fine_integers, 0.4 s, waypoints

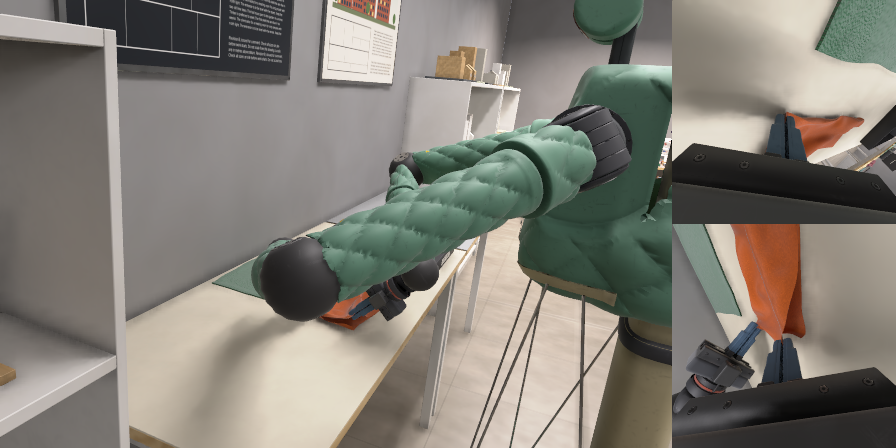R 514 174 51, 71 7 -71, -70 -7 -71, 2. L 638 184 22, -11 -51 -85, 15 -85 50, 2. Base. Camera 5 1236 618, 47 -84 -28, -86 -50 8
51376,17440,5145,-18323,16578,-6921,163,63760,18415,2227,25958,1507,-1971,187,0,0,0

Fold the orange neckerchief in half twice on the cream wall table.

51427,16921,3709,-18356,16556,-6853,0,63917,18433,2223,25948,1557,-1886,0,3,2,-1
